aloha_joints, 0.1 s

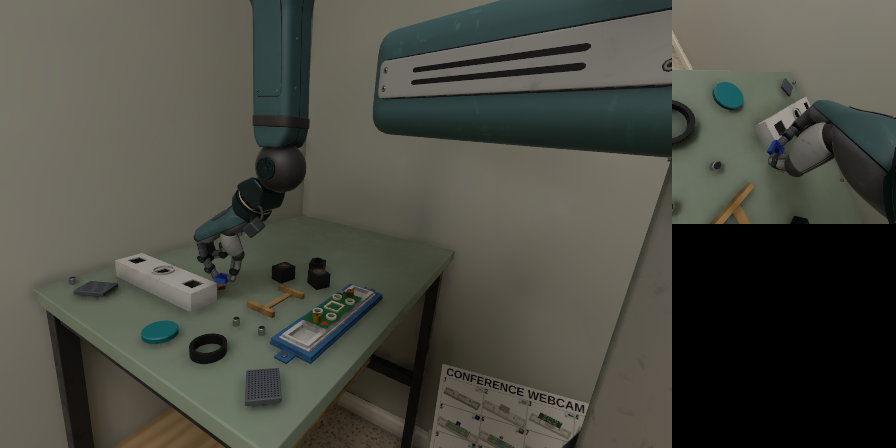R joints -29 65 117 -41 -19, 467 228 870, 15 -14 -98, 72 69 1, 8, tips 15 30 124, 15 62 125, 7 45 63. Torso joints 837. Base. Camera -107 387 1133, 79 -55 -26, -55 -83 8
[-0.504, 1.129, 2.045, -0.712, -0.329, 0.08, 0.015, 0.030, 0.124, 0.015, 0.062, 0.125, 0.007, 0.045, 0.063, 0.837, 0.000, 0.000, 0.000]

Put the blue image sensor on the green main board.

[-0.447, 1.129, 2.172, -0.832, -0.336, 0.00, 0.016, 0.040, 0.121, 0.017, 0.053, 0.122, 0.007, 0.045, 0.063, 0.837, 0.000, 0.000, 0.000]
